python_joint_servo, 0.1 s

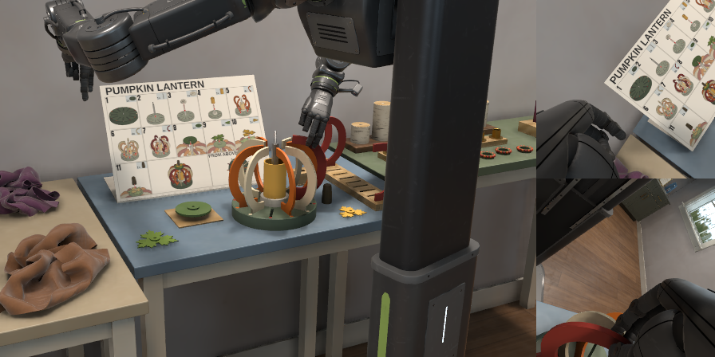R joints 71 48 -118 122 89 -31 -79, 282 -70 989, 20 21 -96, -69 72 2, 2, tips 12 31 104, 20 46 105, 5 45 105, -9 36 47, -18 35 43. L joints 43 57 -40 85 79 -60 -21, 574 334 1111, 0 0 -100, -82 57 0, 45, tips 13 0 104, 13 -79 105, 6 -37 62, -8 -34 55, -18 -32 50. Torso joints 930. Base. Camera -823 1020 1472, 71 -61 -35, -65 -76 1
right.servo_j([1.242, 0.838, -2.058, 2.126, 1.561, -0.540, -1.383])
right.gripper.move(0.002)
right.move_thumb(0.012, 0.031, 0.104)
right.move_index(0.020, 0.046, 0.105)
right.move_middle(0.005, 0.045, 0.105)
right.move_ring(-0.009, 0.036, 0.047)
right.move_little(-0.018, 0.035, 0.043)
left.servo_j([0.756, 0.995, -0.704, 1.492, 1.372, -1.053, -0.368])
left.gripper.move(0.045)
left.move_thumb(0.013, 0.000, 0.104)
left.move_index(0.013, -0.079, 0.105)
left.move_middle(0.006, -0.037, 0.062)
left.move_ring(-0.008, -0.034, 0.055)
left.move_little(-0.018, -0.032, 0.050)
torso.move(0.930)
base.move(0.000, 0.000, 0.000)

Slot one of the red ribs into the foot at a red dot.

right.servo_j([1.242, 0.836, -2.055, 2.118, 1.581, -0.547, -1.408])
right.gripper.move(0.000)
right.move_thumb(0.015, 0.043, 0.100)
right.move_index(0.019, 0.040, 0.103)
right.move_middle(0.005, 0.040, 0.103)
right.move_little(-0.018, 0.035, 0.042)
left.gripper.move(0.046)
left.move_middle(0.006, -0.037, 0.063)
left.move_little(-0.017, -0.032, 0.049)
